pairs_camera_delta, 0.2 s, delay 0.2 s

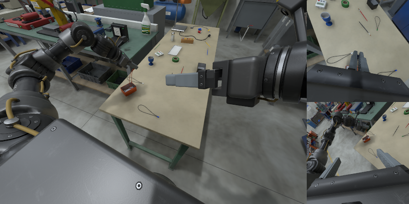R 83 -55 248, -59 -15 79, 80 -22 56, 110. L -106 -209 672, 59 20 78, 50 67 -55, 6. Camera 558, 0 -63 -77

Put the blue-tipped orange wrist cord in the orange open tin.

R: position x=+0 y=+0 z=+0 | L: position x=-2 y=+27 z=+35 rotation rx=+0.5 ry=+0.0 rz=+0.0 grip=-6
